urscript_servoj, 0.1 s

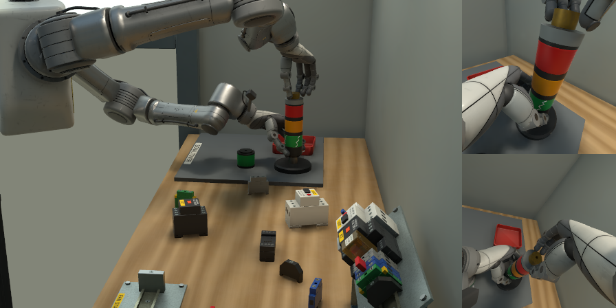R joints 97 50 -99 102 66 -45 65, 727 -74 231, -1 0 -100, 92 39 -1, 35, tips 14 25 134, 25 77 136, 7 76 136, -11 77 131. L joints 43 19 -56 88 5 -55 111, 727 -72 67, 23 -66 -72, -94 -33 0, 41, tips 14 -23 134, 25 -79 135, 7 -81 135, -11 -74 131. Torso joints 741. Base. Camera -206 -1614 656, 41 85 -32, 90 -44 -1
servoj([1.6965, 0.8754, -1.7305, 1.7870, 1.1475, -0.7906, 1.1319]) # right
rq_move(169) # right
set_thumb([0.014, 0.025, 0.134]) # right
set_index([0.025, 0.077, 0.136]) # right
set_middle([0.007, 0.076, 0.136]) # right
set_ring([-0.011, 0.077, 0.131]) # right
servoj([0.7582, 0.3238, -0.9830, 1.5403, 0.0910, -0.9589, 1.9311]) # left
rq_move(155) # left
set_thumb([0.014, -0.023, 0.134]) # left
set_index([0.025, -0.079, 0.135]) # left
set_middle([0.007, -0.081, 0.135]) # left
set_ring([-0.011, -0.074, 0.131]) # left
set_torso([0.741])
set_base([0.000, 0.000, 0.0000])

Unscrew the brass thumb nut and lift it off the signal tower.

servoj([1.7022, 0.7986, -1.7173, 1.7962, 1.0440, -1.0964, 1.6069]) # right
rq_move(168) # right
set_thumb([0.015, 0.025, 0.134]) # right
servoj([0.7545, 0.3193, -0.9862, 1.5278, 0.0874, -0.9546, 1.9329]) # left
rq_move(191) # left
set_thumb([0.023, -0.062, 0.120]) # left
set_index([0.022, -0.052, 0.127]) # left
set_middle([0.007, -0.066, 0.131]) # left
set_base([0.000, 0.000, 0.0001])
